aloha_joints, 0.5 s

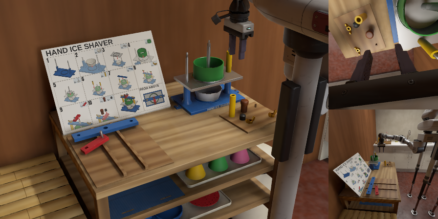R joints 66 103 -79 103 -75 98 -54, 711 -112 220, 0 -1 -100, 100 4 0, 44. Torso joints 579. Camera -430 697 740, 80 -36 -47, -43 -90 -2
[1.157, 1.793, -1.373, 1.793, -1.315, 1.713, -0.935, 0.40, 0.579]

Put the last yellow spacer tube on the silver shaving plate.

[1.207, 1.701, -1.484, 2.073, -1.413, 1.588, -0.738, 0.40, 0.579]
